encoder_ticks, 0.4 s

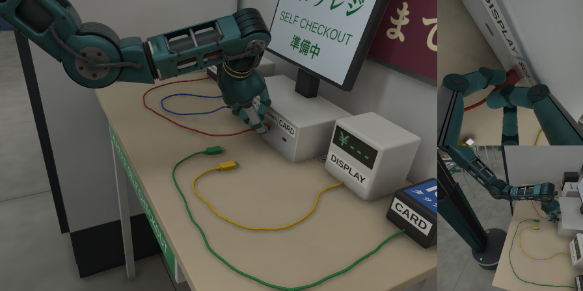R joints 23 37 68 32 -103 44, 629 -162 51, 50 -14 -85, 28 -91 31, 19, tips 0 -15 150, -19 -11 128, -14 8 150. Torso joints 702. Base. Camera 97 -677 426, 53 67 -51, 80 -60 5
2311,2469,2819,2413,880,2553,19,0,-15,150,-19,-11,128,-14,8,150,702,0,0,2048

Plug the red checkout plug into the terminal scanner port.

2312,2459,2841,2416,878,2554,20,0,-18,150,-16,-9,129,-17,9,151,702,0,0,2048
